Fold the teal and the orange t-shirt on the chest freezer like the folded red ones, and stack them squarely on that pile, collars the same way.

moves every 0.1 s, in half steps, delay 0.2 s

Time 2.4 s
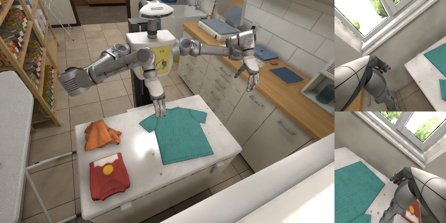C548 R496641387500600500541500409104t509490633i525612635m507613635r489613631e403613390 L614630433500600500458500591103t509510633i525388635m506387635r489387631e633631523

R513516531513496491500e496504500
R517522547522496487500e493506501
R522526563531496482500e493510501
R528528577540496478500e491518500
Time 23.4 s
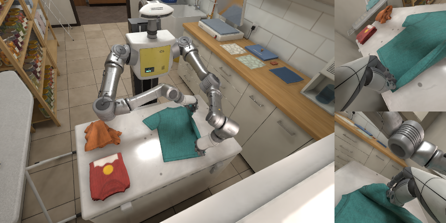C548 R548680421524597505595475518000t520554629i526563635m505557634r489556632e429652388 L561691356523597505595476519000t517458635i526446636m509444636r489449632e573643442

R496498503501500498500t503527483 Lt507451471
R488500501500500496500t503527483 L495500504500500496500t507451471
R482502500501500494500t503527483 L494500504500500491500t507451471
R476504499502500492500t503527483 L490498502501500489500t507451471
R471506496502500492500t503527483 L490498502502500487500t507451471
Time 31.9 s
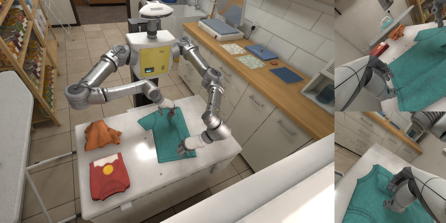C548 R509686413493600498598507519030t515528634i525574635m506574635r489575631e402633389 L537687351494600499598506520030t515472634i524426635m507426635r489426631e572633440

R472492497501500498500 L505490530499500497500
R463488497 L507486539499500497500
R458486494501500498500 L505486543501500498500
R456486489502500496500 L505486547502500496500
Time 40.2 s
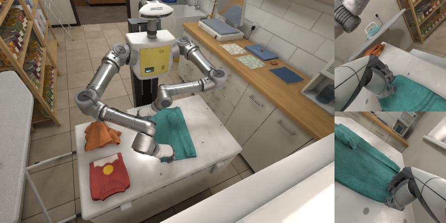C548 R510698346504600500598496519015t516534634i525566635m506564635r489564632e412641387 L476698405496600499598504519012t516465634i524436636m507436635r489436631e582635445

R507504504t501504500i500496500m500495500r500494500 L509504505t501496500i500506500m500505500r500505500
Ri500496500m500495500r500494500 Lt501497501i500506500m500505500r500505500
Rt501504500i500496500m500495500r500494500 L504502502t501497501i500506499m500506500r500505500
Rt501505500i500496500m500495500 Lt501495500i500506498m500506499r500505500
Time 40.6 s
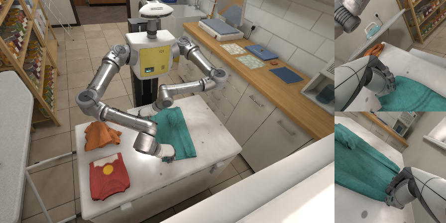C548 R511698346504600500598496519005t517538634i525560635m506558635r489557632e413641387 L477698406496600500598504519001t517459634i525442636m507442636r489442631e583635445

R501504503i500495500m500495500 Lt501493499m500506499
Rt500502500i500495500m500499500 Lt501488496i498507497m499505497
Ri500495499 Lt504471488i495516494m499510495
Rt502521493i498491496m499493497 Lt506456476i493524488m498515491
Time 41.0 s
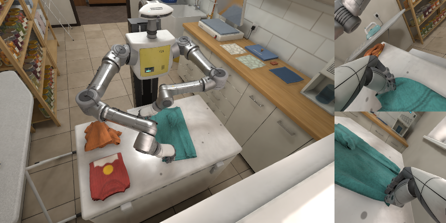C548 R511698346504600500598496519000t517539635i525556636m507554636r489552632e413641387 L477698406496600500598504519000t517459636i526445636m507445637r489448632e583635446

Rt505537483i495483491m499488494 Lt507452472i494529485m498516491
Rt507549472i493477487m499484491 Lt507453472
Rt507548472 L501502503t507453472
Rt507546473m498484491 Lt507453472i492526486
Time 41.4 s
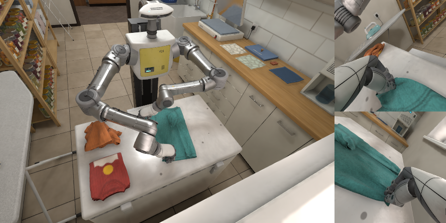C548 R511698346504600500598496519000t517540635i525552635m506553636r489552632e413641387 L478698406496600500598504519000t517458635i524446636m508445636r489449632e583635446

Rt506545473 Lt507453472
Rt506545473 Lt507453472m497517491
Rt506544473 Lt507453472
Rt506544473 Lt507453472
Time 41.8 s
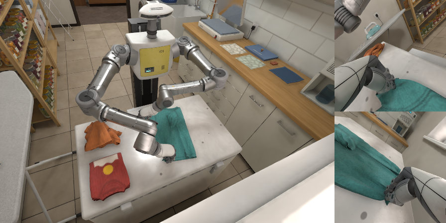C548 R511698346504600500598496519000t517543634i526554635m506553636r489552632e413641387 L478698406496600500598504519000t517457635i526448635m508444636r489449632e583635446

Rt506544473 Lt506456473
Rt506544474 Lt506456473
Rt506544474 Lt506456473
Rt506544474 Lt506456473
Rt506544474 Lt506456473
Rt506544474 Lt506456473
Rt506544474 Lt506456473
Rt506544473 Lt506456473
Rt506544473 Lt506456473
R501504503t506544474 L503498504t506456473
R501502503t506544474 L505492503499500502500t506456473
R503498504500500504500t506544474 L507486504t506456473
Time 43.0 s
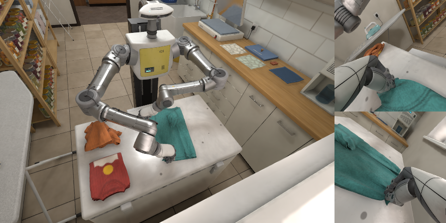C548 R511698346504600500598496519000t517544634i526554636m507553636r489552632e413641387 L478698406496600500598504519000t518454634i526448635m506445637r489449632e583635446

R504496505t506544473 L509480505499500502500t506456473
R507494504500500504500t506544473 L511476505498500504500t506456473
R507490504497500505500t506544474 L513476505t506457473
R506490505497500505500t506544474 L515476506500500504500t506456473m499517490
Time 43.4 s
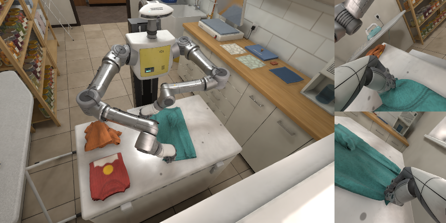C548 R512697346502600501598498519000t517544634i526554635m507553636r489552632e414640387 L479695406495600499598505519000t518454634i526448635m506445637r489449632e585634446

R506490505499500506500t506544474 L517472506500500504500t506456473
R509488505499500506500t506544474 L519472507498500504500t506456473
R512486504499500506500t506544474 L520472508499500506500t506456473
R511488505499500506500t506544474 L525472508499500506500t506456473
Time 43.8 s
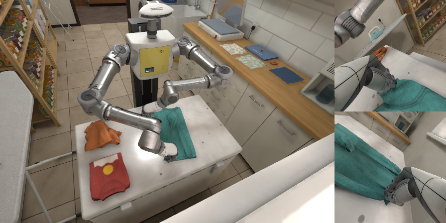C548 R513696347497600500598503519000t517544634i526554635m507553636r489552632e417638386 L482689407492600498598508519000t518454634i526448635m507444637r489449632e589632449

R512488506497500505500t506544474 L528472507499500506500t506456473
R513488505497500505500t506544474 L529474508499500506500t506456473
R513490505498500508500t506544474 L531476509499500506500t506456473
R513492505498500508500t506544474 L534480508499500506500t506456473
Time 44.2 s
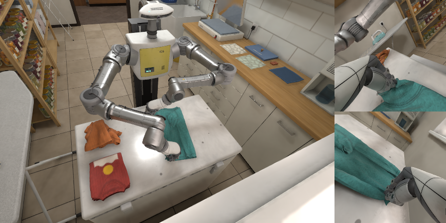C548 R515693347493600498598507519000t517544634i526554635m507553636r489552632e420636386 L488683408487599497597513519000t518454634i526448635m507444637r489449632e595630453

R515492506498500508500t506544474 L537482510498500508500t506456473
R514494507497500510500t506544474 L539484511498500508500t506456473e537500533
R514494507497500510500t506544474 L542488510498500508500t506456473
R513496505497500510500t506544474 L540494509499500506500t506456473
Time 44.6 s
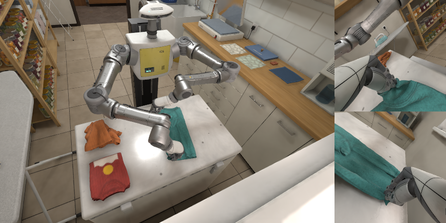C548 R518692347486599498597514519000t518544634i526554635m507553636r489552632e425634385 L495679409482598496596519519000t518454634i526448635m507444637r489449632e602630459

R512500504497500510500t506544474 L539502511499500506500t506456473
R512502504498500508500t506544474 L537510510499500506500t506456473
R511502505498500508500t506544474 L536516509499500506500t506456473
R507504504498500508500t506544474 L534520508499500506500t506456473
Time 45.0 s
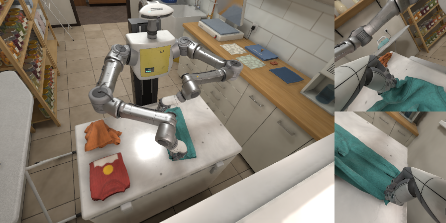C548 R521692348479598496596521519000t518544634i526554636m507553636r489552632e430632385 L504679411476597495595524519000t518454634i526448635m507444637r489449632e610631467

R507504504498500508500t506544474 L529520508499500506500t506456473
R504504505498500508500t506544474 L526520507499500506500t506456473
R503504504499500506500t506544474 L521522506500500504500t506456473
R503506504500500504500t506544474 L517524506501500503500t506456473
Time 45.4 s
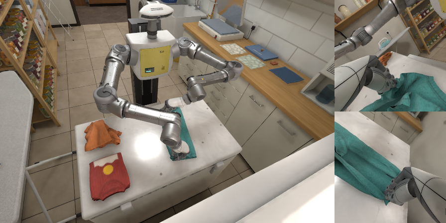C548 R522693348473596495594527519000t518545634i526554636m507553636r489552632e435632385 L511683412471596494594529519000t518454634i526448635m507444637r489449632e615637474

R504506502498500504500t506544474 L515524506501500503500t506456473
R503506504497500505500t506544474 L513522505498500504500t506456473e503516511
R501506503t506544474 L512520504t506456473
R501504503498500504500t506544474i492475487 L509518505499500502500t506456473
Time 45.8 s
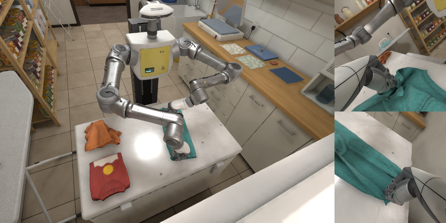C548 R523695348470595494593531518000t518545634i526554636m507553637r489552632e438632385 L515689413468595494593532519000t518454634i526448635m507444637r489449632e617642478

R499504502t506544473 L506518505t506456473
R499502502499500502500t506544473 L504512502499500502500t506456473
Rt506544473i492474486 Lt506456473
Rt506544473 L499500502t506456473
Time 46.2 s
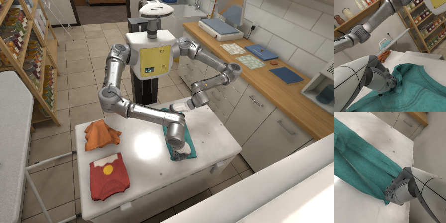C548 R523696349467594493593533518000t518545634i526554636m507554637r489552632e440632385 L517693414467594493592534518000t518454634i526448635m507444637r489449632e618644481

Rt506544473 Lt506456473
Rt506544473 Lt506456473
Rt506544473 Lt506456473
Rt506544473 Lt506456473
Rt506544473 L496500498t506456473
Rt506544473 Lt506456473
Rt506544473 Lt506456473
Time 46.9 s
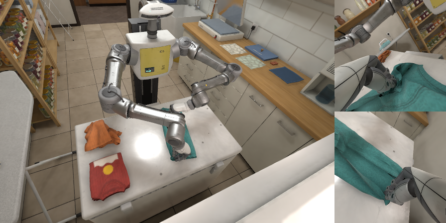C548 R523696349467594493592534518000t518545634i526554636m507554637r489552632e440632385 L517693414466594493592534518000t518454634i526448635m507444637r489449632e618645481

Rt506544473 Lt506456473
Rt506544473 L499498502t506456473
Rt506544473 Lt506457474
R499496502502500492500t504535481i494481491m498490493r500504500 L503496504501500494500t504466482i494516492m499511493r500496500
R499494502504498484500t500510494i498502499m499506498r500509500 L506494505503500486500t500492495i498499498m499497497r500491500
R497492501504498479500t497487500i499517500m499514500r500519500 L506492505505500482500t497515500i499483500m499485498r500480500
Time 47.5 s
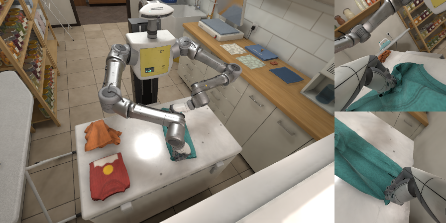C548 R524696349467594494593533518000t518545634i526554636m507554637r489552632e440632385 L517693413467594493592534518000t518454634i526448635m507444637r489449631e618645481

R499492502505500478500t497480501i499519501m500518500r500515500e470514501 L507494504505500482500t496522501i499481501m499485499r500485500
R501496503505500478500t496477502i499517498m500516500r500510499e472516502 L509494505503500481500t496522501i501484501m500485500r500490500
R501496503505500478500t498489500i500507499m500508499r500506500 L509496505503500481500t498510500i499492500m500494500r500494500
R500496504505500478500t500498500 L509496505505500482500t500501500m500498500
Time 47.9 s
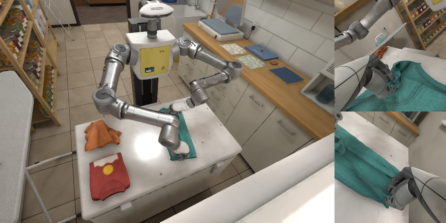C548 R524695349483598496596518519021t516533634i525570636m506569636r489569632e434634385 L520692414479598496596521519021t515468634i526431636m506430635r489431631e618639478

R501496503505500478500r500503500 L507496504505500482500
R502496501504500479500 L508496502502500483500
R503498504504500484500 L509496505501500485500m500501500
R503496504501500489500 L507496504501500489500
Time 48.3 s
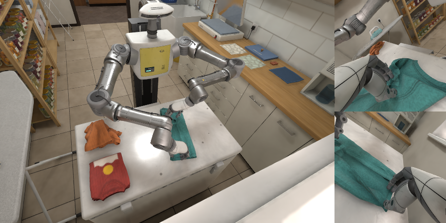C548 R525694349499600500598501520031t515527634i525574635m506574635r489574631e427638385 L522692415493600499598507520030t515473634i524427635m507426635r489426631e616633475

R501498503501500494500 L503496504501500494500
R499496502502500496500
hold
hold
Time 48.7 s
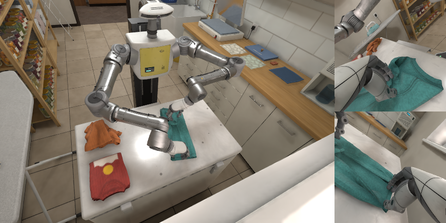C548 R526694349506600501598493520031t515527634i525574635m506574635r489574631e424641386 L524691415500600500598500520029t515472634i524427635m507426635r489426631e615629474

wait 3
R500502504501502494500 L502502501501500494500
R499504506501502489500 L505504498504502488500
R502504505501500489500 L509502500503502486500
R507500504501500489500 L512500504503500486500
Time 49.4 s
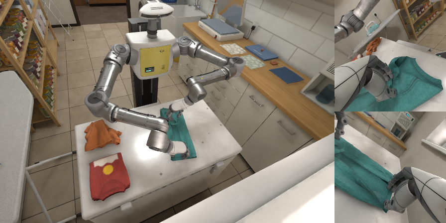C548 R526694349508600502598491519031t515527634i525574635m506574635r489574631e423642386 L524692415501600500598499520029t515472634i524427635m507426635r489426631e615629473

R512500506 L517500506
R514502507501500498500 L521500506
R517500506e521500498 L523502507
R517498506e521496498 L525502508e506496514
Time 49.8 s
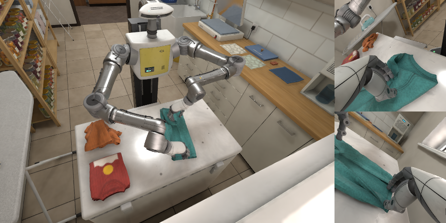C548 R528695350515599503597485519031t515527634i525574635m506574635r489574631e422645387 L527692415510599502598489519029t515472634i524427635m507426635r489426631e613626472

R519498507 L523500507
R520498506 L523500507
R520500506 L523500507
R520498506 L524500506
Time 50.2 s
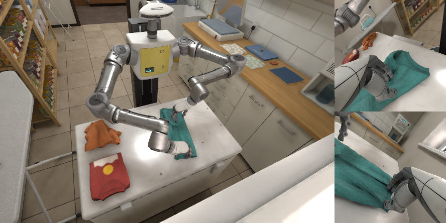C548 R532695351515599503597485519031t515527634i525574635m506574635r489574631e425644386 L532693416510599502598490519029t515472634i524427635m507426635r489426631e616625475

R519498507 L524498506
R519498507 L521498506
R519496507 L520496506
R517494506 L520494506
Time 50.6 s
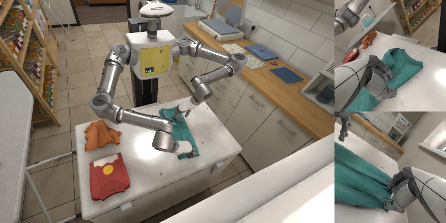C548 R536695352515599503597485519031t515527634i525574635m506574635r489574631e429645386 L538693417510599502598490519029t515472634i524427635m507426635r489426631e619625479

R515488506 L517488506
R513480505 L515480506
R510472503 L512474504
R505470503 L507472504
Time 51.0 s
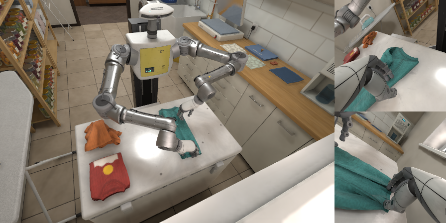C548 R540694353515599503597485519031t515527634i525574635m506574635r489574631e432644386 L542692418510599502598490519029t515472634i524427635m507426635r489426631e621624483

R503472504 L505472503
R501474503 L504474502
hold
R499494502 L499494502
